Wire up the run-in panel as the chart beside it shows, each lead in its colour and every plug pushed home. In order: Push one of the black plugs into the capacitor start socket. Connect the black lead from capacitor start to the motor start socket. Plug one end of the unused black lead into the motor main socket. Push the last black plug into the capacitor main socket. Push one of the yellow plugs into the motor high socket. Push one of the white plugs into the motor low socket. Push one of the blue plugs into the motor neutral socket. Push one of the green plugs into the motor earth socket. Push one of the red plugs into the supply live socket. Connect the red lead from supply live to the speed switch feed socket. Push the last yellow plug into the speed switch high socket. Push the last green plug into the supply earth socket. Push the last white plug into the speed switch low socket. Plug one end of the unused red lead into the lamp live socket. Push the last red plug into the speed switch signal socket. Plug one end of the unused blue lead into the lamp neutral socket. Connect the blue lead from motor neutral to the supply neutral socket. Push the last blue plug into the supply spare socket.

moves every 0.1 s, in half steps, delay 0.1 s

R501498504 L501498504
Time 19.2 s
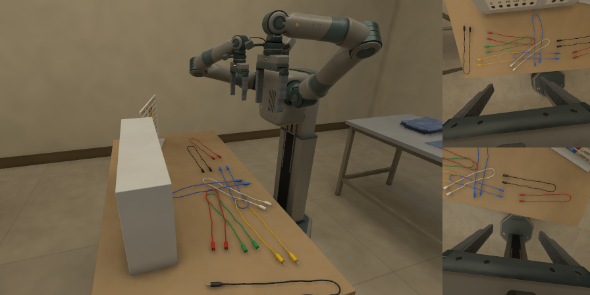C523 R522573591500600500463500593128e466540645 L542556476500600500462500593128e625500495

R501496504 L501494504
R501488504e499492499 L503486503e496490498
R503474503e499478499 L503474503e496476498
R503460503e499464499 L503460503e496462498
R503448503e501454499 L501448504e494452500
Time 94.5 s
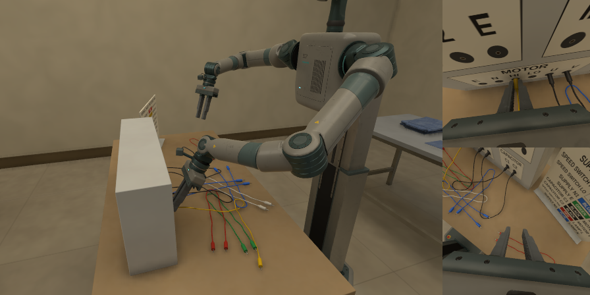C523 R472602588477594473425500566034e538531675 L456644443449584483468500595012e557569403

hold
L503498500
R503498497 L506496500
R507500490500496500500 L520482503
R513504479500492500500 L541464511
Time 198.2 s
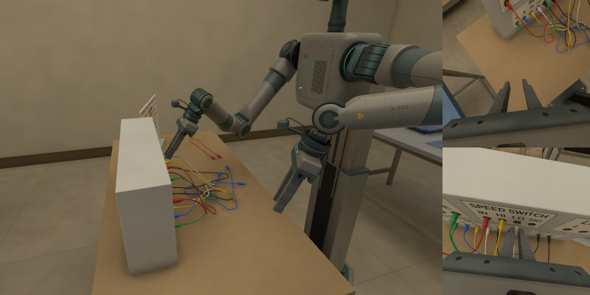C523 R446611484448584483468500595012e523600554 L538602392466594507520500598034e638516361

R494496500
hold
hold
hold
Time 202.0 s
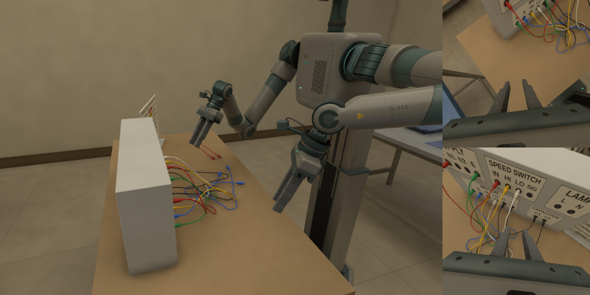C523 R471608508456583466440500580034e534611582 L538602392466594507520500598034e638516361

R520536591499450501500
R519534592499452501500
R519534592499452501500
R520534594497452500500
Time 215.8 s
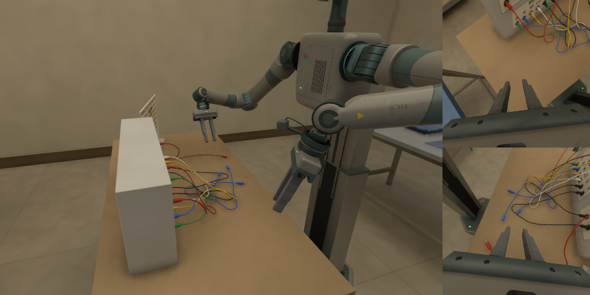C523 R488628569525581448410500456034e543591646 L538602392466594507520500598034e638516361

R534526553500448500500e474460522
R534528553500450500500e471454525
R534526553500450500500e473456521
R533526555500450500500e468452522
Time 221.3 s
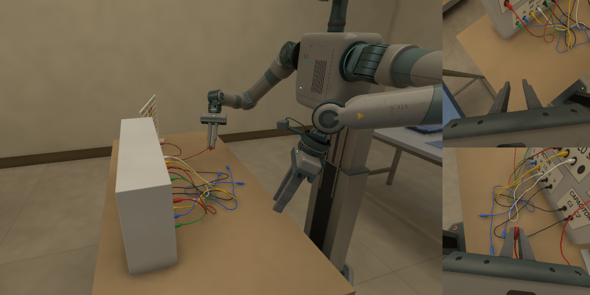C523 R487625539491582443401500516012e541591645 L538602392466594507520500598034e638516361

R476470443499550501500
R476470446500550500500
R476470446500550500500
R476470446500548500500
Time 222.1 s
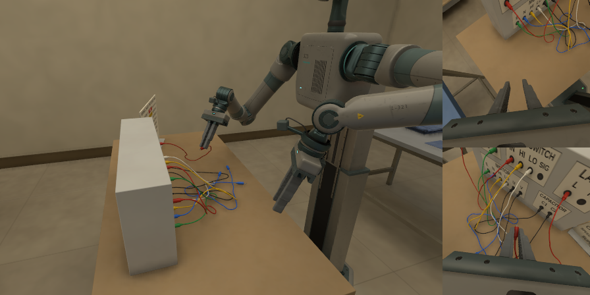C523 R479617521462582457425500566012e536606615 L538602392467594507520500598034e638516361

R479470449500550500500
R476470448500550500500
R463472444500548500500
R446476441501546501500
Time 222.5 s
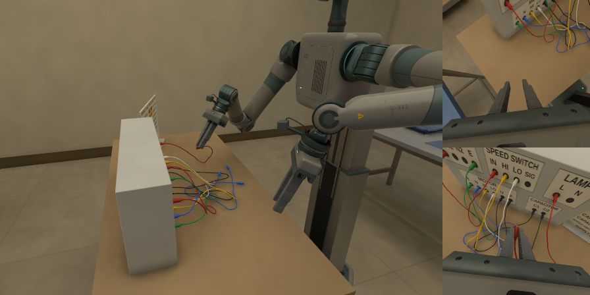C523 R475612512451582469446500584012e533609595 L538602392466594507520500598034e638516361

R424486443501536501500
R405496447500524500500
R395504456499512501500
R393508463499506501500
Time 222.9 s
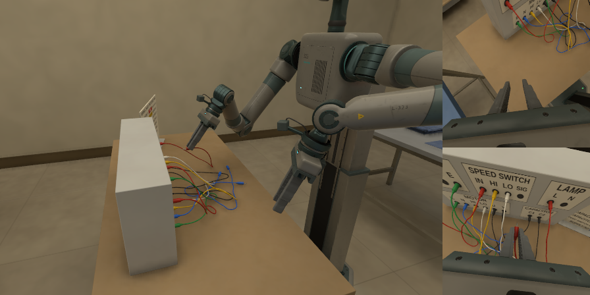C523 R464610502446582481466499594012e527607577 L538602392466594507520500598034e638516361

R407506472
R427502478
R454500486
hold
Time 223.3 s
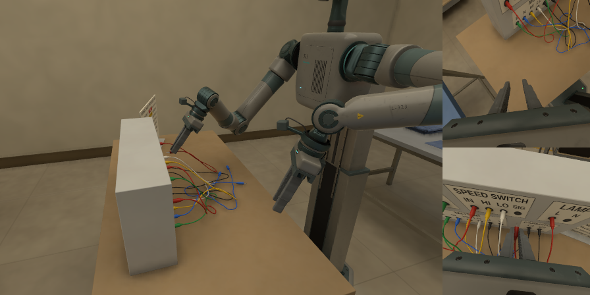C523 R448611496445582483469499595012e521602570 L538602392466594507520500598034e638516361

hold
hold
hold
hold
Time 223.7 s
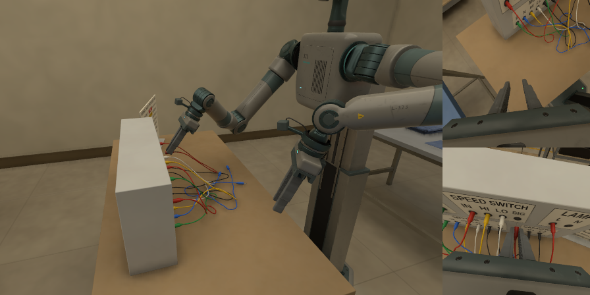C523 R445611495445582482469499595012e520601570 L538602392466594507520500598034e638516361

hold
R496498501
R490498498
R486498497
R485498495
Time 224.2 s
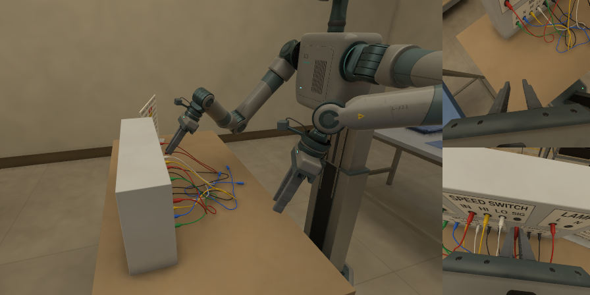C523 R444611495445582482469499595012e519600569 L538602392466594507520500598034e638516361

R484498498
R486498497
hold
hold
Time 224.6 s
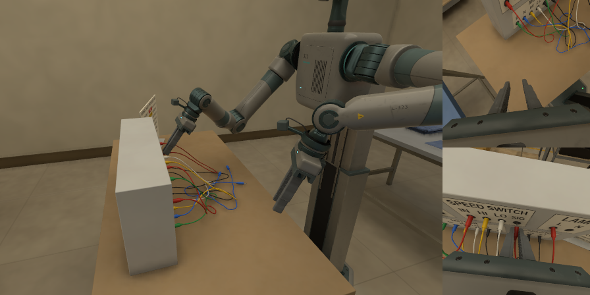C523 R442611494445582482469499595012e518599568 L538602392466594507520500598034e638516361

R497498503
hold
hold
R490498501
R483498497
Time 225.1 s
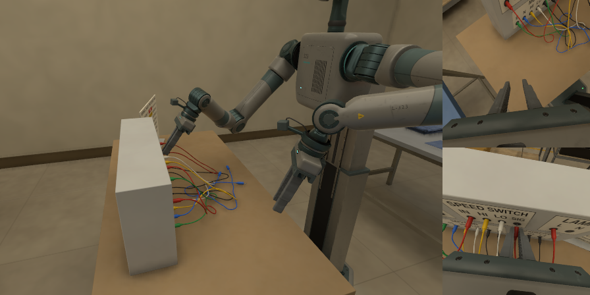C523 R441611494445582482468500595012e518599568 L538602392466594507520500598034e638516361

R476498495
R476498495
hold
hold
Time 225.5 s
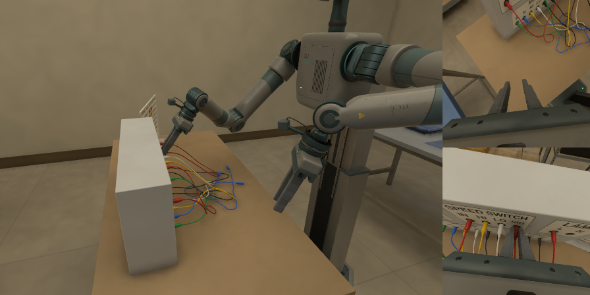C523 R439611493446582482468500595012e517597567 L539602392466594507520500598034e638516361

R496498501
R500498503
R501498504
hold
hold
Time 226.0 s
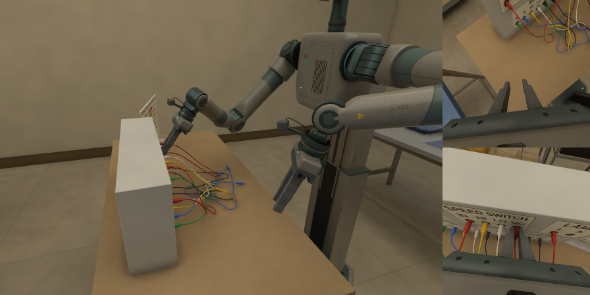C523 R439611493446582482469500595012e517598567 L538602392466594507520500598034e638516361

hold
R501498504499500501515
hold
hold
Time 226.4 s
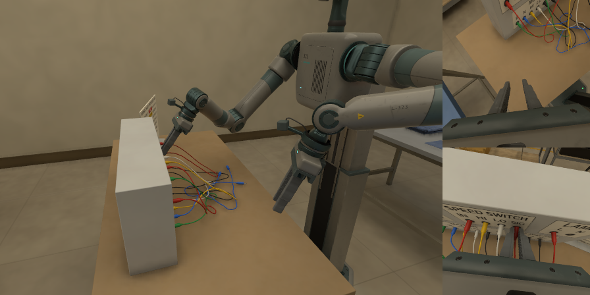C523 R439611493445582482468500595013e517598567 L538602392466594507520500598034e638516361

hold
R514488506 L500498508499502501500
R534472512 L498502518499504501500
R566460523 L492506532500508503500
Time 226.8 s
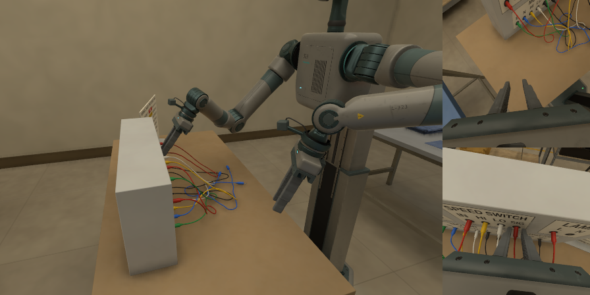C523 R439611493445582482469500595027e517598567 L538602392466594507520500598034e638516361

R597456535 L487510548500514503500
R613460552500498497500 L480516572500520506500
R617466574502494496500e527528552 L472522598501526507500
R598474597503488494500 L466528621504532510500
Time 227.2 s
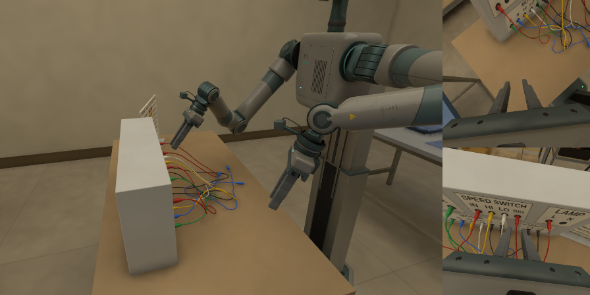C523 R452605498445581481468500595027e521601570 L536604398465593509526500596034e634516360

R572486622503484492500 L461532633504536510500e394500502
R545494637506478489507 L461534639504538510500
R526498646506476489500e493478658 L461534642505540509500
R519500650507474487500e481446695 L463534641507540510500
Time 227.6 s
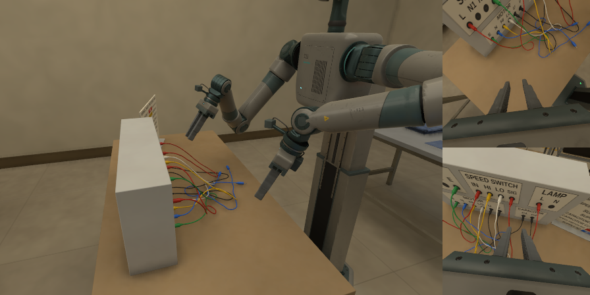C523 R465602515449583478461500592034e524605585 L530609418463591517544501590034e618516360

R516500653507474487500e477414723 L463532641507538510500
R516500653506474486500e490394730 L464532639507538510500
R517498655506474486500e513394711 L464534639508538509500
R517498655506474486500 L464534639508538509500
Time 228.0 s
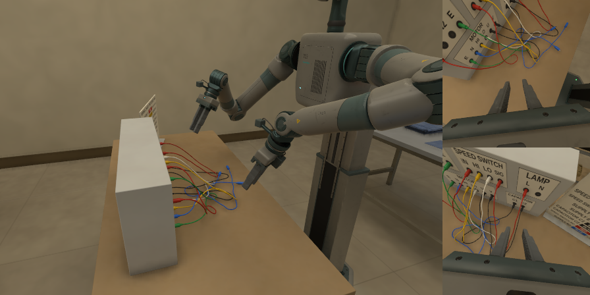C523 R468602539458587475448499585034e522594618 L523615441464589528562501578034e598519364

R516498653507474487500 L464534639510538507500
R515498652509474489500 L464534639510538507500
R513498650509474489500 L464534639510538507500e378536569
R512498640507476490500 L465532638510538507500e381528575
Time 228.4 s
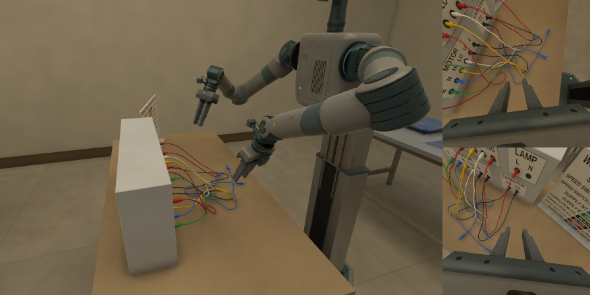C523 R470602564468591473436500577034e530579647 L517621463468586540578500563034e578526371

R513498621507478493500 L468532638510538507500e383522581
R509496591506484494500 L467532636511538506500e385518590
R508496561504490496500 L468534635511538506500e384512602
R505496534503494497500 L467534634511538506500e384502613
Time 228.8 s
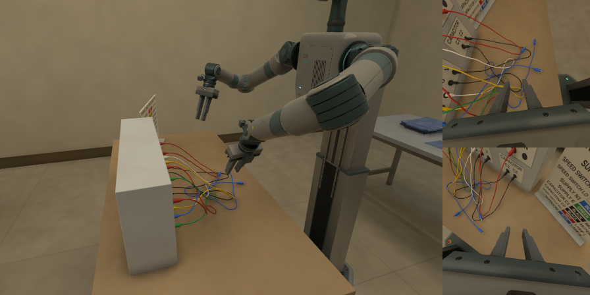C523 R472602584476593473427501568034e540565665 L511627486475582551590500544034e559530384

R504498516 L467534634510538504500e389504622
L467534634510538504500e408526618
L467532634511538503500e431554607
L470532631511536503500
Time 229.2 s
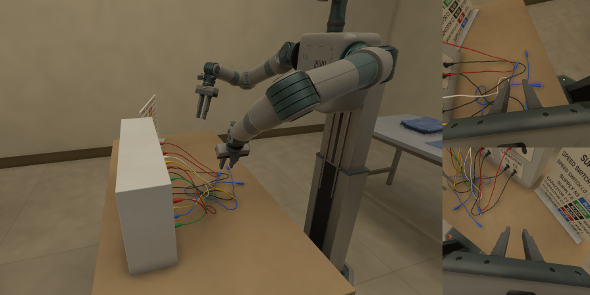C523 R472602589478594473425501566034e542562667 L505633508485579560597500524034e541531403

L474534627511534503500
L480538610510528502500
L489544585507518502500
L496540554504510502500
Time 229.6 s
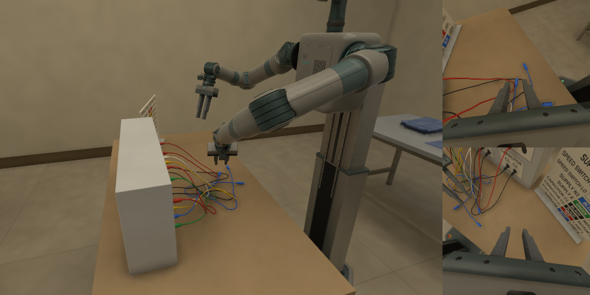C523 R472602589478594474425501566034e542562667 L500639529497575566600500504034e535546418

hold
L501510510
hold
hold
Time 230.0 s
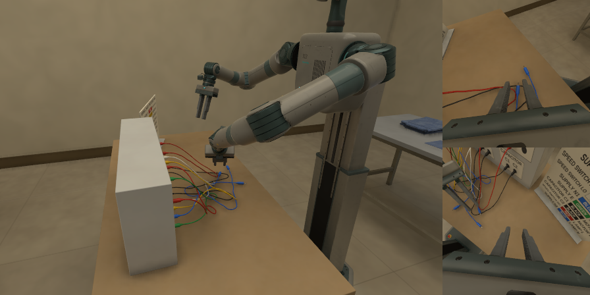C523 R472602589478594474425501566034e542562667 L499644535500574567600500500034e534554424

R503498500 L503498500
hold
hold
R504498499 L503498497
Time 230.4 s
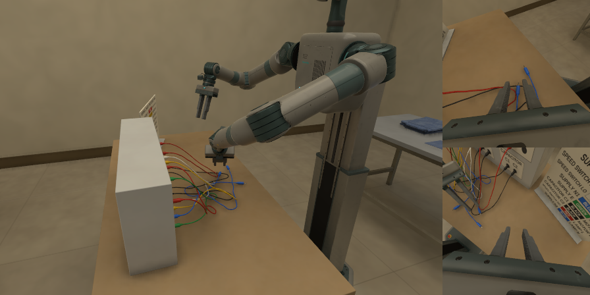C523 R472602589478594473425501566034e542562667 L499645536500574567600500500034e534554424

hold
hold
L503498497
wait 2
L504508504500506500486
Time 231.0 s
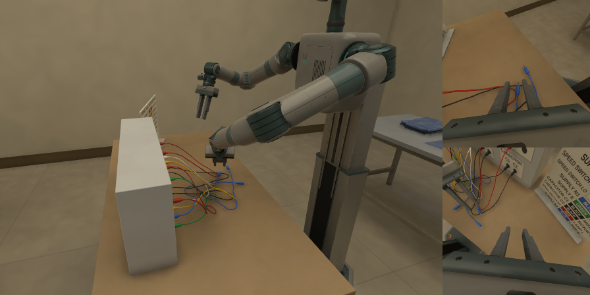C523 R472602589478594474425501566034e542562667 L499645535500574567600500500034e534554424

L505522511500514500500
L508540520500524500500e505554543
L506550524500530500500
L508552523500528500500
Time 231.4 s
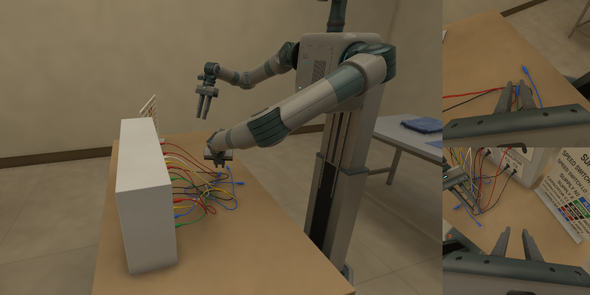C523 R472602589478594474425501566034e542562667 L499649537506574567600500491020e535559427

L507550516500520500500
L506540503
L502528490
L498516477
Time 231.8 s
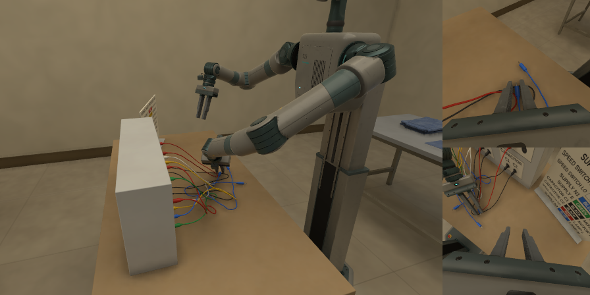C523 R472602589478594473425501566034e542562667 L500657540513574566598500480020e536567434

L496506473
L498502477
L499498487
hold
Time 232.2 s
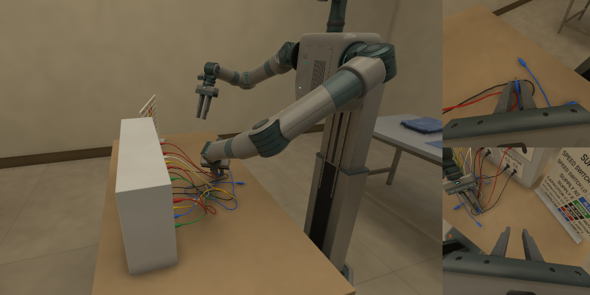C523 R472602589478594474425501566034e542562667 L499659536513574566598500480020e538569433

L501498499500500500480
hold
hold
hold
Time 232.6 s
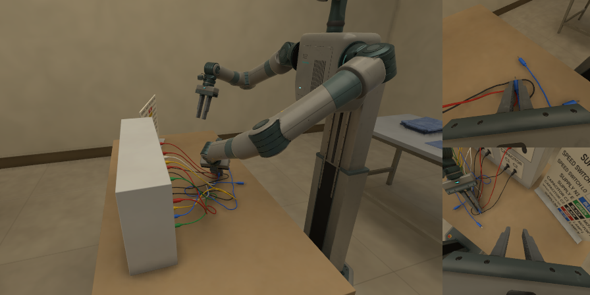C523 R472602589478594473425501566034e542562667 L499659536513574566598500480012e538569433

hold
hold
hold
L503472497e492480494
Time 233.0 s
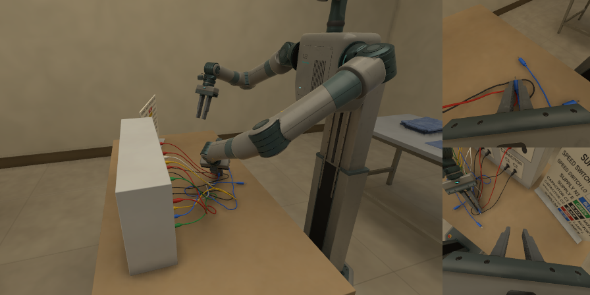C523 R472602589478594474425501566034e542562667 L499659536513574566598500480012e538569433

L501444499501498501500e485458481
L493416501501490501500
L487404504500480500500
L479418507500468500500
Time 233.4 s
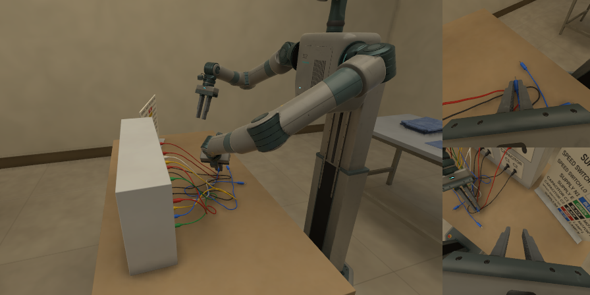C523 R472602589478594473425501566034e542562667 L498650536511574566599501483012e536564430

L472438508500458500500
L469456508500452500500e467416503
L467464509500452500500
L472468508500456500500e460402533
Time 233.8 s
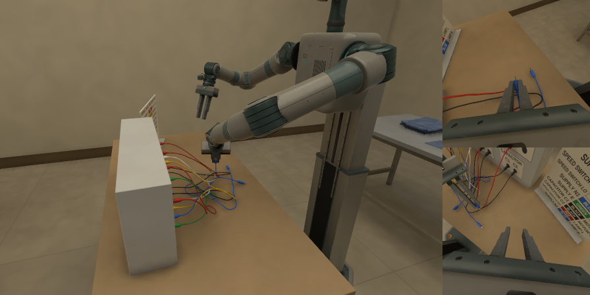C523 R472602589478594474425501566034e542562667 L492640537493575566599501510012e530546427

L479472507501464499500e474436525
L484474507501466499500e496484501
L481474507501464499500e517542481
L476470506503456500500e532578473
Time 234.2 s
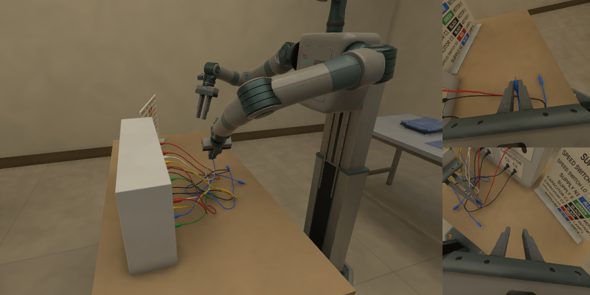C523 R472603589478594473425501566034e542562667 L489636539482575564596500527012e527539430

L466468505501452501500e536588477
L462466503501450501500e533586491
L460466502500448503500e527578505
L462466503500448503500e519566517
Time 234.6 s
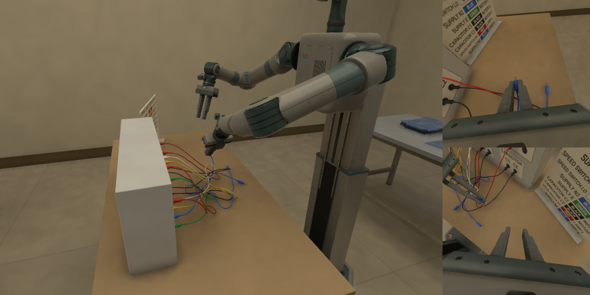C523 R472602589478594474425501566034e542562667 L483632540467575557586500551012e532551426

L465466503500448503500
L466466502501450501500
L467466501501450501500
L467466501501450501500
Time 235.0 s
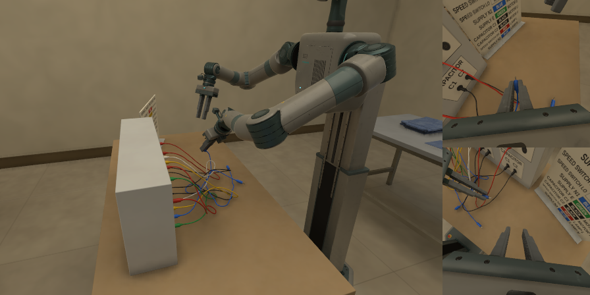C523 R472602589478594474425501566034e542562667 L477627540451575545568500573012e535561429

L470466501500450503500
L470466501499450501500e489520563
L472466502499450501500e484512570
L472466502500450500500e484508573
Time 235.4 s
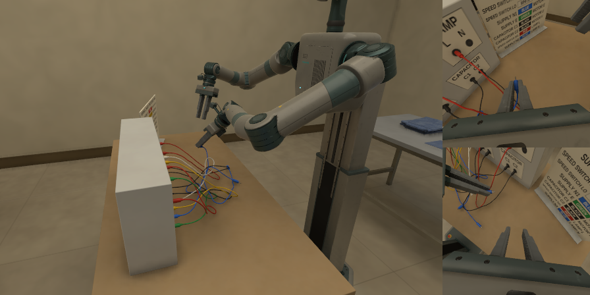C523 R472602589478594474425501566034e542562667 L472622540440574530545500589012e535566437

L473466501500450500500e484506576
L475468499500450500500e484504579
L475466499499450501500e485500583
L475468499499450501500e485496586
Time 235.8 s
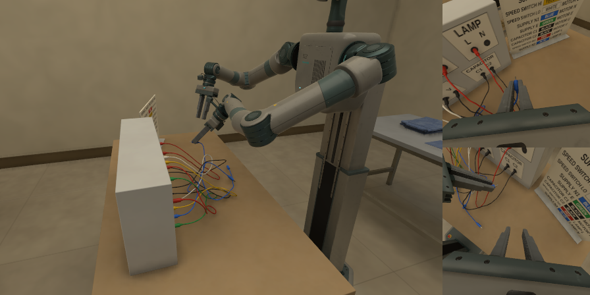C523 R472602589478594474425501566034e542562667 L467617541435575513519500598012e532567448

L475466499499450501500e487492587
L475468499500450500500e482478586
L463468496501450501500e482470586
L446470490500452503500
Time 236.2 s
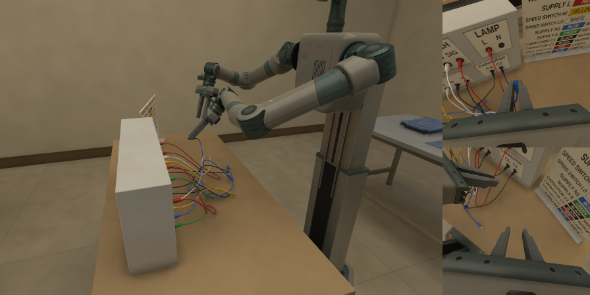C523 R472602589478594474425501566034e542562667 L462612541434575493491500600012e530566462

L424480481499462501500
L406492471500474500500
L393502463501486501500
L393506461501494501500e489470527
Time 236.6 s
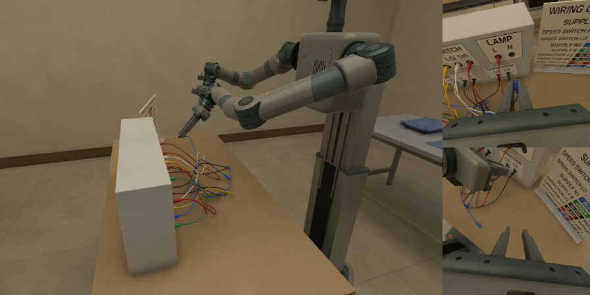C523 R472602589478594474425501566034e542562667 L449609538437575479470501595012e528561474

L406504465
L424500473
L451498483
hold
